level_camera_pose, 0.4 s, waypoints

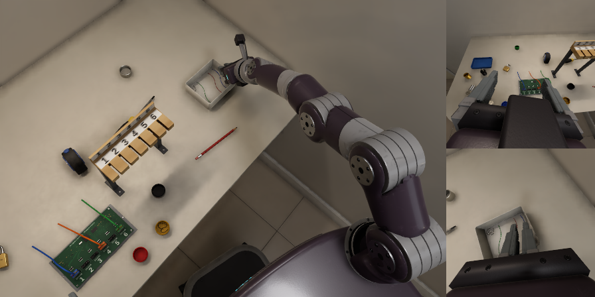R 112 940 645, -35 77 53, 84 0 55, 12. L -229 709 -59, -59 50 64, 78 13 61, 94. Base. Camera 1025, 10 92 37, 99 -11 0
R528735411465577553584500555012 L443677235441550564578513561094 B500500500

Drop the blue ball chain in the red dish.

R526750414460577549578501563012
